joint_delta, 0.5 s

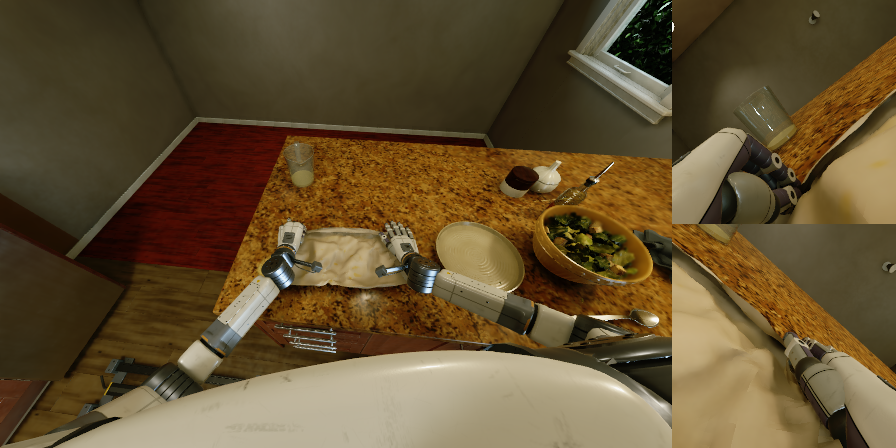R joints 5 50 -47 107 -18 -49 80, 481 -270 904, 28 -3 -96, 95 -9 29, 30, tips 55 104 74, 27 144 97, 4 153 102, -18 145 98, -40 123 85. L joints 13 15 -44 86 -42 -28 68, 595 39 935, 57 -14 -81, -78 20 -59, 0, tips 20 -46 124, 24 -55 127, 6 -41 122, -10 -43 56, -22 -42 51. Torso joints 895. Base. Head -9 53. Camera 122 -12 1598, 59 -9 -80, -16 -99 0

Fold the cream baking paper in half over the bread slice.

R480474512445423552539499t500500500i500500499m500500500r500500500l500500500 L500499500495498503502500t496483492i497515495m499504498r500500500l501501500 B500500500 E499500
